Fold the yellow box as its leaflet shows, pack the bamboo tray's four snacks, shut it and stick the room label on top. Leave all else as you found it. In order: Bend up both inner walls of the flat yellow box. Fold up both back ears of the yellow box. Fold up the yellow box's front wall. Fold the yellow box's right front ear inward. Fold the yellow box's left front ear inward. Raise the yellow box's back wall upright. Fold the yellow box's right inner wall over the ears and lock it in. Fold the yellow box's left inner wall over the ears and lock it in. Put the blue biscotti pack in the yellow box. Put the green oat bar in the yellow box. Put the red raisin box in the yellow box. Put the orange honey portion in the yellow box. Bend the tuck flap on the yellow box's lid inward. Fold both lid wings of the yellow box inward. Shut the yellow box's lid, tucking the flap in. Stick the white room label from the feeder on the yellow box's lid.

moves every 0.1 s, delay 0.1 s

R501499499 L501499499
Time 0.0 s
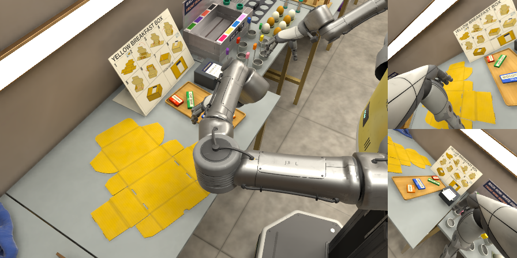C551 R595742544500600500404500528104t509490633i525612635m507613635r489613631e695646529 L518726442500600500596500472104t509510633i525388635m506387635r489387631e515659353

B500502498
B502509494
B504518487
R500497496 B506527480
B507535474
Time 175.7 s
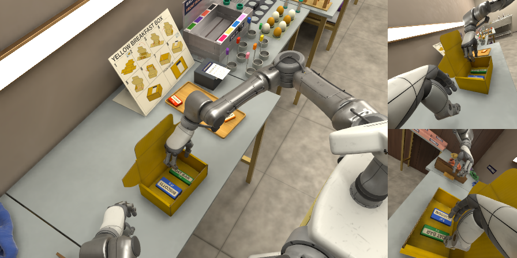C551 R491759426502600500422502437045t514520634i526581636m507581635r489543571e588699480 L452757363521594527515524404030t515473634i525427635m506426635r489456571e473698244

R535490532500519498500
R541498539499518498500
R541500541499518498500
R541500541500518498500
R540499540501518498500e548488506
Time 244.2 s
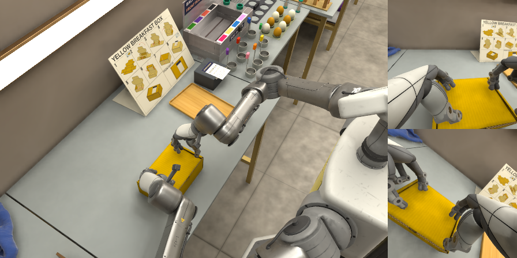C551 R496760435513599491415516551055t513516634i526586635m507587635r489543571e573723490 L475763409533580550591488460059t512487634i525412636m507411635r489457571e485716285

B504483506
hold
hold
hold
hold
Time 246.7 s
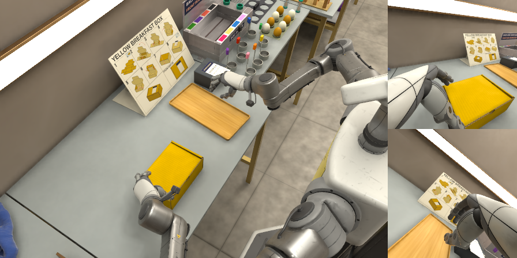C551 R528756509456585528428448545033t515526634i525576636m507575635r489543572e653717517 L471759395531581550576510436099t509507634i526392636m507392636r489457571e495700270

R523513544508501513500e537509488 L497496488502506504500
R523513545508501513500e530511487 L497496488502506503500
R522513545508501512500 L498497488502506503500
R522514545507501512500 L498497488502506504500
R523514544507501512500e515517487 L497496488502506504500
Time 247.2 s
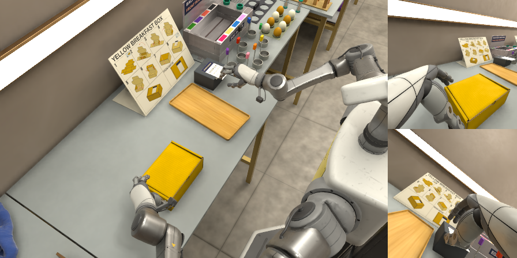C551 R539762532439569539441428537033t515526634i525576636m507576635r489543572e669723510 L470757389531581549568517429099t509507634i526392636m507392636r489457571e496693266

R522513541507501512500e508510492 L497497488502505503500
R514508526e502505497 L498497492501503502500
R505502509502500503500
R500498500
hold
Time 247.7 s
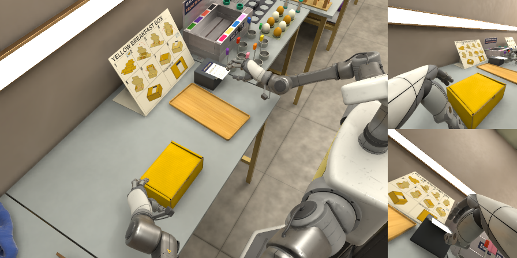C551 R545766546431557545452418531033t515526634i525576636m507576635r489543572e671725508 L468756386531581549563521425099t509507634i526392636m507392636r489457571e497688266

hold
R502498496
R503497493500501500500
R503496492
R501497493500501500500
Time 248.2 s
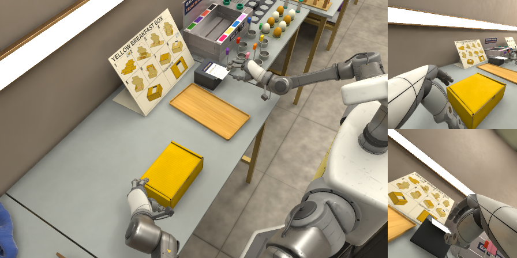C551 R546766545432557545452418532033t515526634i525576636m507576635r489543572e672725508 L468756386531581549563521425099t509507634i526392636m507392636r489457571e497688266

R494504501
R485511508
R481513512
R483510511
R488506508
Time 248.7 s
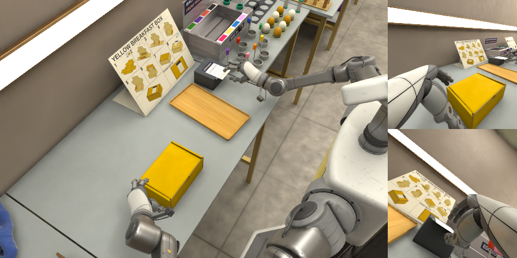C551 R539770548432557546453418532033t515526634i525576636m507576635r489543572e665731508 L468757386531582549563521425099t509507634i526392636m507392636r489457571e497688266

R493504505
R497501502
hold
hold
hold
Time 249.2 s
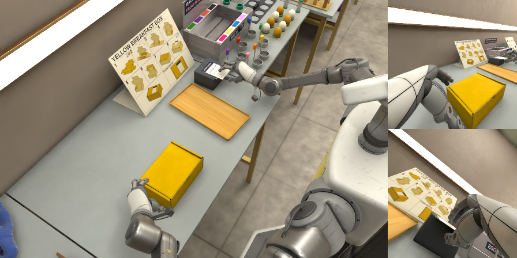C551 R537771550432557546452418532033t515526634i525576636m507576635r489543572e663732508 L468757386531581549563521425099t509507634i526392636m507392636r489457571e497688266

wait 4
Rt500503501i500495500m500496500
Rt501504501i500494500m500495500
Rt501505500i500493499m500495500
Rt501506500i500493500m500495500
Rt501505500i500494500m500495500
Rt501504500i500495500m500495500
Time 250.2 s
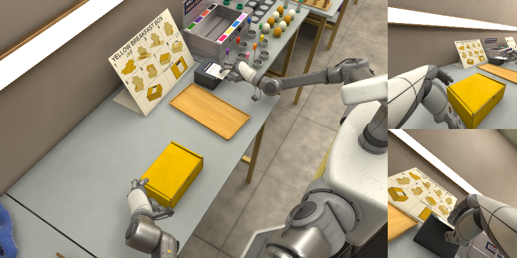C551 R537771550432557546452418532020t515532634i525567636m507569635r489543572e663732508 L468757386531581549563521425099t509507634i526392636m507392636r489457571e497688266

Rt501505500i500494500m500495500
Rt501505500i500494500m500495500
Rt501505500i500494500m500495500
Rt501505500i500495500m500495500
R502499499t501505500i500499499m500495500
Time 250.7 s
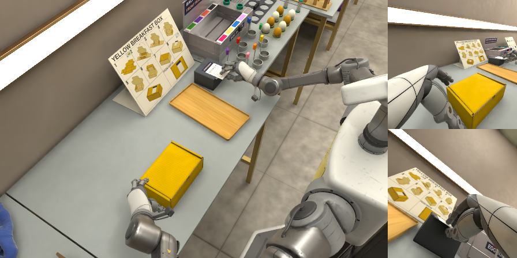C551 R537771550432557546452418532006t516538635i526560636m507561636r489543572e663732508 L468756386531581549563521425099t509507634i526392636m507392636r489457571e497688266

Rt501506500m500497500
Rt500504498i499494498m500497498
R500500500t501507497i499492498m500495497r500500498
Rt500507497m500494496r500500497
Rt500507497r500500497
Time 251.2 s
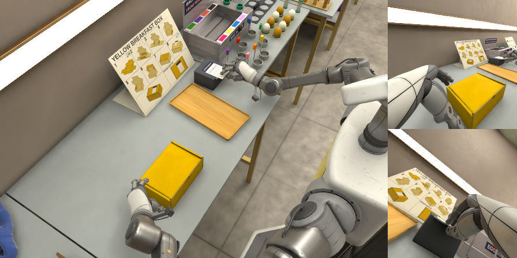C551 R537771550432557546453418532002t517541634i526558636m507560636r489543571e663732508 L468757386531581549563521425099t509507634i526392636m507392636r489457571e497688266

Rt500507498m499496498r500500497
Rt500507498m499496498r500500497
Rt500508498i498493498m499495498r500500497
Rt500509498r500500497
Rt500510497i498492497m500494497r500500497
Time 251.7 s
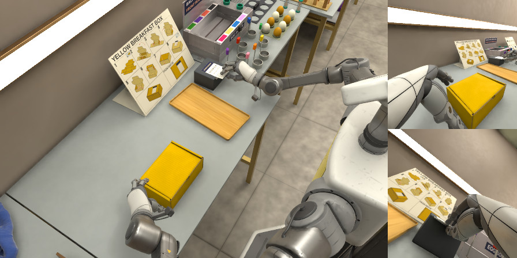C551 R537771550432557546453418532001t517542634i527558636m507559635r490543566e663732508 L468757386531581549563521425099t509507634i526392636m507392636r489457571e497688266

Rt500510497r500501497
Rt500509497
Rt500509497r500501498
Rt500509497i497491497r500501498
Rt500509497
Rt500508497r499501499
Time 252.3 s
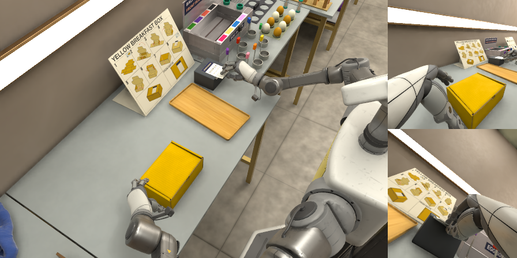C551 R537771550432557546453418532000t517543634i526558636m507559635r489545561e663732508 L468756386531581549563521425099t509507634i526392636m507392636r489457571e497688266

R500500499t500508497i498492497r499502499
R500496499t500509497
R501490499t500509497i498492497m499495498
R501483499t500509497
R501474499t499508497e504486505
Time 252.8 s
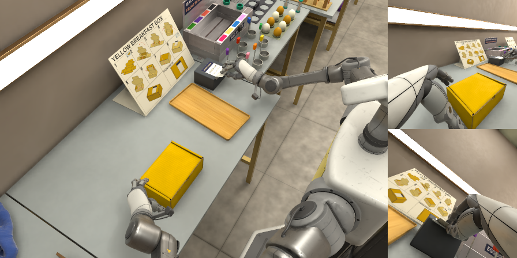C551 R537767550432557546452418532000t517544634i526556636m506557634r488547560e664730509 L468757386531581549563521425099t509507634i526392636m507392636r489457571e497688266

R502464498t499508498e506481507
R501459499t499508498e507479507
R500459498t499508498e505479507
R496463493t499508497e501482507
R492470484t499508497e496488506
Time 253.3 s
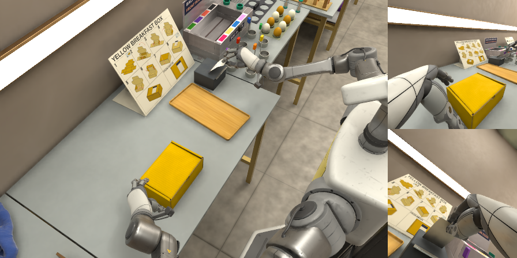C551 R537748548432558546452418532000t517544634i526556635m506557634r488547560e667720512 L468756386531581549563521425099t509507634i526392636m507392636r489457571e497688266

R487480472t499508497e491499504
R482489459t498508497e485511501
R478496451t498508497e478519500
R476499449t498508497e473523499
R475499449t498508497e470526497
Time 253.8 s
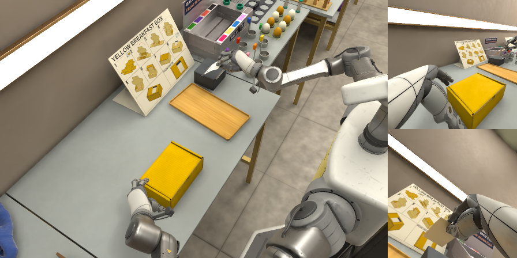C551 R527743528432557546452418532000t517544634i526556635m506557634r488547560e659724513 L468757386531582549563521425099t509507634i526392636m507392636r489457571e497688266

R476499449500499500500t498508497e467528494
R476499449t498508497e465529492
R477499449t498508497m500497499e462529490
R476499449t497508497e459529488
R477499449t497508497e457528485
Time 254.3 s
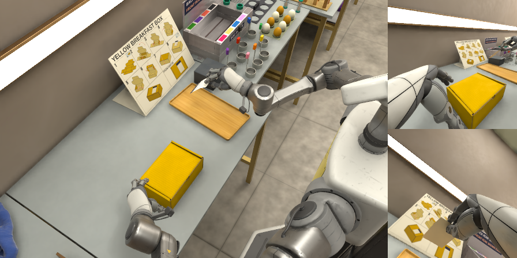C551 R514743502432557545452418532000t517544634i526556635m507557634r488547560e641739508 L468757386531581549563521425099t509507634i526392636m507392636r489457571e497688266

R477499449t497508497e456527482
R477499449t497508497i499495498e455525479
R476499449t497508497e454523475
R476499450t497508497e454521473
R477500450t497508497e455519471
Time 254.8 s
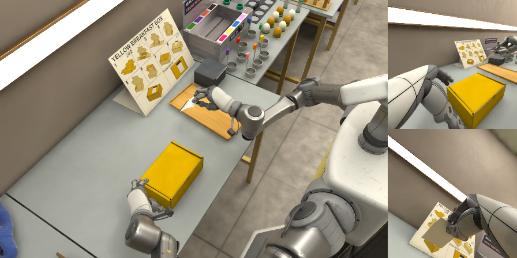C551 R502743475432557546452418532000t517543633i526555635m507557635r488547560e617752496 L468757385531581549563521425099t509507634i526392636m507392636r489457571e497688266

R477500449t497508497e456516469
R477499450t496508497e457513466
R477498450t496508497e458510465 L502499500
R478499450t496508497e460509464
R479500450t496508497e463506462
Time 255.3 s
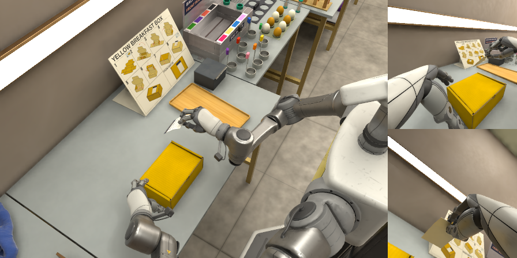C551 R489743449432557546452418532000t517543633i526555635m507557635r488547560e595759478 L468757385531581549563521425099t509507634i526392636m507392636r489457571e497689266

R484501452t496508497e470505464
R492502457t496508497e478505468
R499505462t496508497e485506472
R503506464t496508497e490506474
R504505472t496508497e493505480
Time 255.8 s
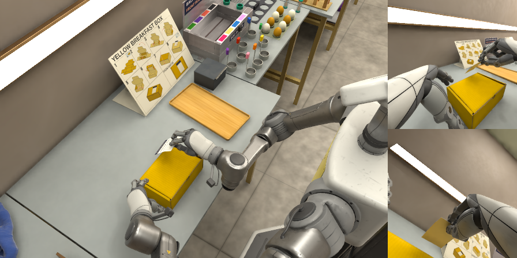C551 R485745427432557546452418531000t517543633i526555635m507557635r488547560e584762461 L468757385531581549563521425099t509507634i526392636m507392636r489457571e497689266

R503502486t495508497
Rt495508497
Rt495508497
Rt495508497
Rt495508497
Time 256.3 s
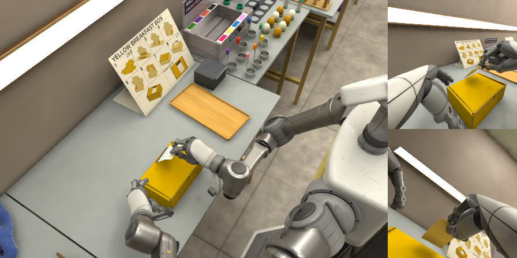C551 R485746423432557545452418532000t517543633i526555635m507557635r488547560e584763459 L468757386531581549563521425099t509507634i526392636m507392636r489457571e497689266

R502500500t495508497 L503499501
R501507501500499500500t495508497 L508501509
R502516501t495508497 L515503518
R508523497t495508497 L518504523
R513525493t495508497 L518503523
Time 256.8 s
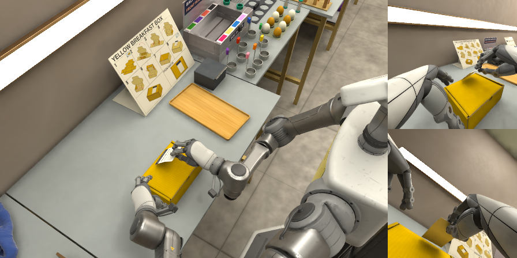C551 R486752423432558545452418531000t517543633i526555635m507557635r488547560e587765459 L473758391531581549563521425099t509507634i526392636m507392636r489457571e496696267

R515523491t495508497e511508497 L518503522
R513520493t495508497 L518503522
R509517495t495508498i499496499 L518503523
R506514497t495508498 L518503523
R504510498t495508497 L518503522
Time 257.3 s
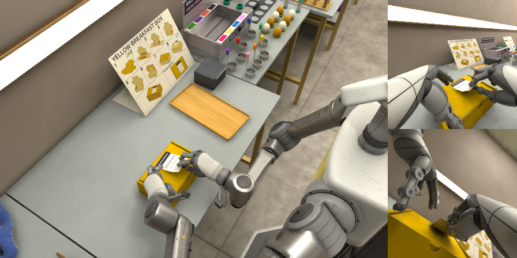C551 R491763419431557545452418531000t517543634i526556636m507557635r488547560e592768457 L481760403531581549563521425099t509507634i526392636m507392636r489457571e493709274

R503507499t495509497i498495498m500496498 L518505522
R503504499t495509497 L516509521
Rt495509497 L512513519
R501499500t495509497 L505514513
Rt495509497i499494498 L500514506
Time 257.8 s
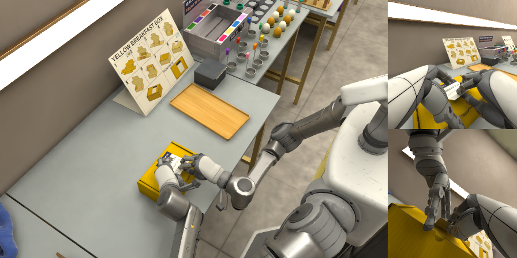C551 R492765419431557545452418531000t517544634i525556636m507557634r488547560e593769457 L487765413531581549563521425099t509507634i526392636m507392636r489457571e493721282

Rt495509497 L499512502
Rt495509497 L500511501
Rt495509497i499495498 L501506501
Rt495509497 L501504500
Rt495509496
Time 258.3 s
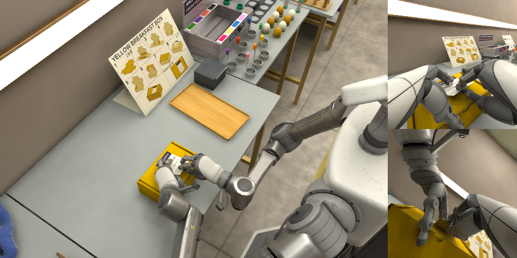C551 R492765419431557545452418531000t517543634i526556636m507557634r488547560e593769457 L486769413530581550563522425099t509507634i526392636m509391635r489457571e494725282

Rt495509497 Lm497501501
Rt495509497
Rt495509497
Rt495509497 Lm496501501
R501499501t495509497
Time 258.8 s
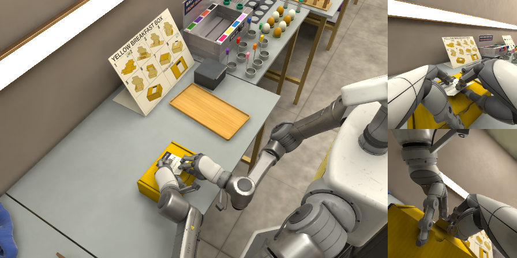C551 R492765419431557545452418531000t517543634i526556636m507557634r488547560e593769457 L486769414530581550562523425099t509507634i526392636m508391635r489457571e494725282

Rt495509497
Rt495509497m500497499 Lm496501500
Rt495509497
Rt495509497 Lm496502500
Rt498504498i499497499m500498499 L501503500
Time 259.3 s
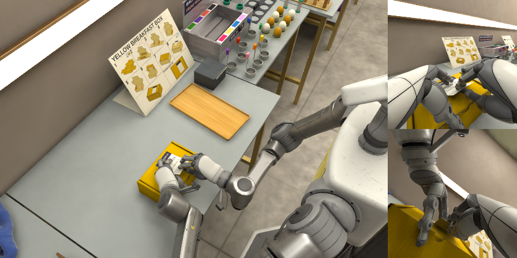C551 R492765419431557545452418531000t517544634i526556636m507557635r488547560e593769457 L487769414530581550562523425099t509507634i526392636m507391635r489457571e494725282

Rt500499500i500499500m499500500 L501505500
R501498500i500501500m500501500
R502496500
R502494500t500499500i500502500m500502500 L500505500m496503502
R502494500i500502500m500502500
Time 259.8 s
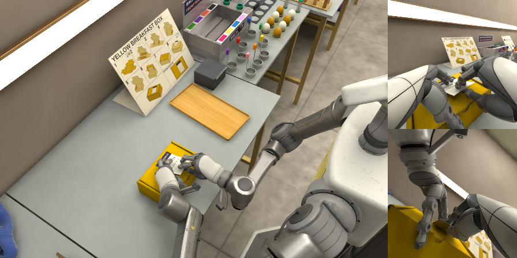C551 R492764419431557545452418531000t517542634i527557636m507558635r488547560e593769457 L486769414530581551562524425099t509507634i526392636m507391634r489457571e494725282

R504493498t499495500i500505500m500505500 Lm496503502
R507493497t499492499i500509499m500507500r500498505
R510494495t499491499r500499505
R512495493i499505500r500499506e501500499 Lm494500501
R513496492t499496500r501499506
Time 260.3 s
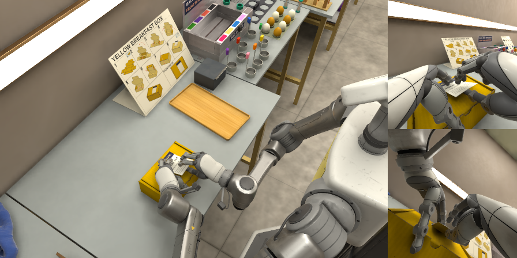C551 R494762418431557545452418531018t515531634i526566635m507565635r489546565e593769456 L487769414530581551562524425101t509509633i526392636m509393636r489457571e495726282

R512497493 Lt501496501m493499501
R512498493t500500499r500498504 Lt501495501
R512498493t500501500r500499502 Lm493501501
R511497493t500502499 Lt501494501
Rt500502500r500500501
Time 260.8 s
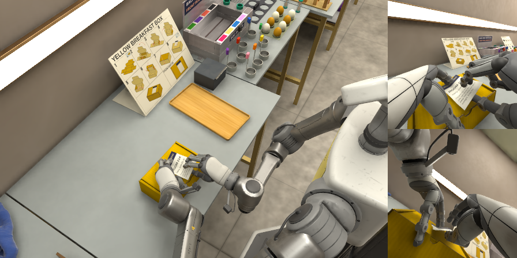C551 R499761415431557545452418531018t515531634i525566635m507566635r489544571e595770455 L487769414530581551562524425102t509509633i526392636m508391635r489457571e495726282

Rt500502500 Lt501494502m493501501
Lt501494502m494505501
Lm495507501
Rt500501500 Lm498504501
Rt500501500 Lt500493501i500502501m501505501r500500499
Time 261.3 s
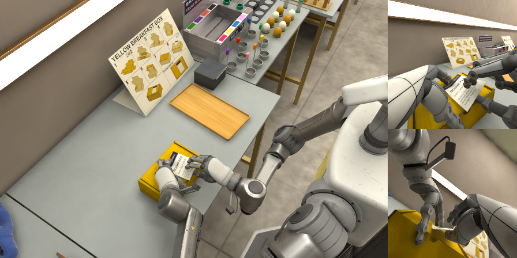C551 R500761414431557545452418531017t516533634i525566635m507566635r489544571e595771455 L486770414530581551562524425101t509506634i526392636m505385635r489457571e494725282

R501500501i500498500 L501504500t500489502i500504501m501508501r500500497
R501501501t500499500i500495500m500496500 L502499500t500491501m501508501
R501502501t500499500i500495500 L503492499t500493501i500502500r500500497
R501502500i500494500m500496500 L500490494t499496501m499506501r500500497
R502502500i500494500m500496500 L497490487t499508499i500496499r500500503
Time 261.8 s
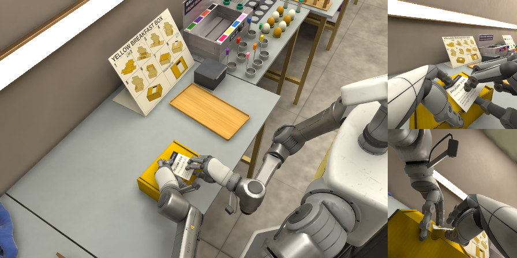C551 R499762414432558545452418531012t516533634i526561636m507562635r489544571e595771455 L486768413531581549563521425088t511497635i525395637m507392636r489457567e494723281

R503501499i500494500m500496500 L493494481t499510498i500496499
R503501499m500496500 L491498480t499507498
Rm500496500
Rt500504499i500498499m499500500r500500499 L499500497
Rt501508499i499497499m499499499r500500497
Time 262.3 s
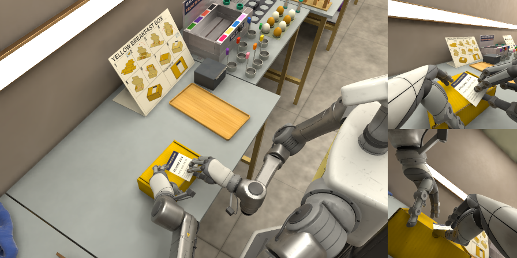C551 R500763414431557545452418531006t516534634i526555635m507557635r489544571e596771454 L483767406531581549563521425098t509506634i525392636m507392636r489457571e495717276

Rt501507499i499497499 L500499498
R501499501t500504499r500500497 L495501490
R500500501t500501500r500500497 L491502484
L494502488
Ri500499500r500501498
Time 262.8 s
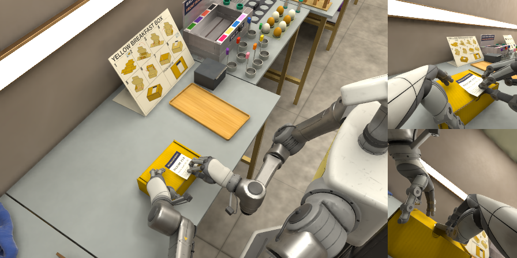C551 R500763414431557545452418531000t517539633i525553635m506557634r489544566e596771455 L480768401531581549563521425098t509506634i525391636m507392636r489457571e496714273

Rm501499500
Rt500501500 L501499501
Rm500498500
Rt500502500i500498500
Rt500503499
